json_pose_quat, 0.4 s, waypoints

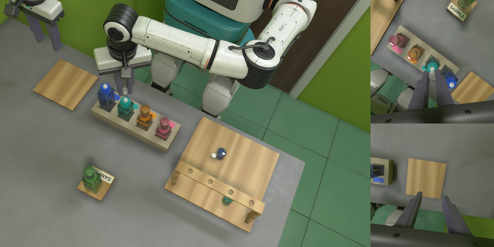R 433 -324 188, 0 0 -100, 6 -100 0, 47. L 445 -55 187, 0 0 -100, 74 -67 0, 15. Base. Camera 869 256 1008, -46 -13 -88, -49 86 13
{"right": {"position": [0.433, -0.324, 0.188], "rotation": [0.000, -1.000, -0.031, 0.001], "gripper": 0.047}, "left": {"position": [0.445, -0.055, 0.187], "rotation": [0.001, -0.913, -0.407, 0.002], "gripper": 0.015}, "base": [0.000, 0.000, 0.000]}

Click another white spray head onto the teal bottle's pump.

{"left": {"position": [0.444, -0.055, 0.163], "gripper": 0.000}}
